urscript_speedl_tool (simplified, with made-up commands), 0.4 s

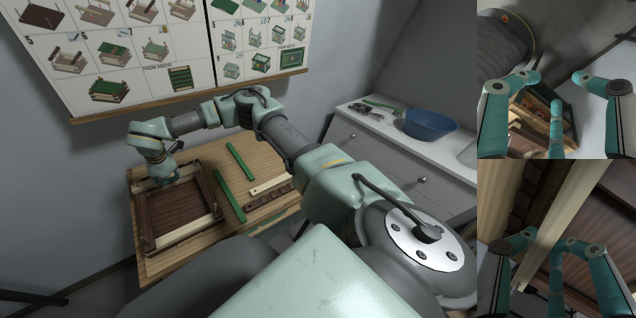R -252 502 383, -9 98 19, 46 21 -86, 17, tips 0 -38 152, 5 2 142, -6 2 142. L -486 417 -81, 0 100 0, -95 0 -30, 49, tips 0 33 147, 28 -17 146, -28 -16 147. Base. Head -34 46. Camera 714, 0 72 70, 100 0 0

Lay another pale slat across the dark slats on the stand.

right: speedl(in_tool([0.000, -0.004, -0.008, 0.00, 0.00, 0.00]), a=5)
right: rq_move(182)
right: set_thumb([0.000, -0.006, -0.012])
right: set_index([0.080, 0.046, 0.027])
right: set_middle([-0.082, 0.047, 0.027])
left: speedl(in_tool([-0.001, 0.001, 0.001, 0.00, 0.00, 0.00]), a=5)
left: rq_move(167)
left: set_thumb([0.000, 0.000, 0.000])
left: set_index([0.000, 0.000, 0.000])
left: set_middle([0.000, 0.000, 0.000])
set_base([0.000, 0.000, 0.000])
set_head([0.00, 0.00])
